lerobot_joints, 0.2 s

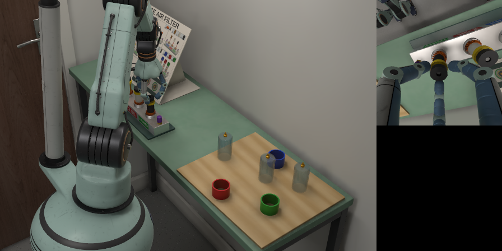R joints -47 21 110 -8 44 12, 300 331 970, 0 -1 -100, 75 66 -1, 35, tips 0 -25 146, 22 13 147, -22 13 146. Torso joints 283. Base. Camera -465 -1045 1991, 45 67 -59, 83 -56 -1
{"j1.pos": -47.0, "j2.pos": 21.2, "j3.pos": 110.5, "j4.pos": -8.1, "j5.pos": 44.0, "j6.pos": 11.5, "grip.pos": 24, "thumb_x.pos": 0.0, "thumb_y.pos": -24.9, "thumb_z.pos": 146.3, "index_x.pos": 22.1, "index_y.pos": 13.1, "index_z.pos": 146.8, "middle_x.pos": -21.9, "middle_y.pos": 12.8, "middle_z.pos": 146.5, "t1.pos": 282.6, "forward.pos": 0.0, "left.pos": 0.0, "turn_left.pos": 0.0}

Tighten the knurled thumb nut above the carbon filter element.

{"j1.pos": -46.9, "j2.pos": 21.3, "j3.pos": 110.2, "j4.pos": -7.7, "j5.pos": 44.1, "j6.pos": -17.9, "grip.pos": 24, "thumb_x.pos": 0.0, "thumb_y.pos": -25.0, "thumb_z.pos": 146.3, "index_x.pos": 22.0, "index_y.pos": 13.0, "index_z.pos": 146.8, "middle_x.pos": -22.0, "middle_y.pos": 12.8, "middle_z.pos": 146.4, "t1.pos": 282.5, "forward.pos": -0.1, "left.pos": 0.1, "turn_left.pos": 0.0}
